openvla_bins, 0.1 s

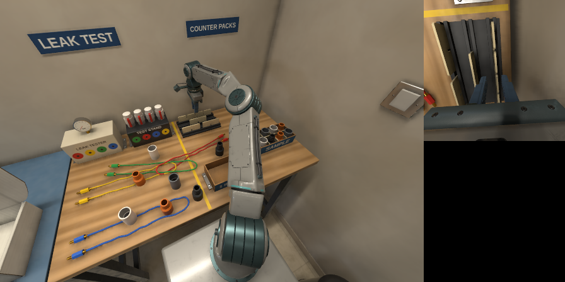R -95 -183 902, -4 64 77, -41 -71 57, 27. Base. Head -26 46. Camera 608, 0 -70 -72

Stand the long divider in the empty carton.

128 133 134 128 128 128 63 128 128 128 128 128
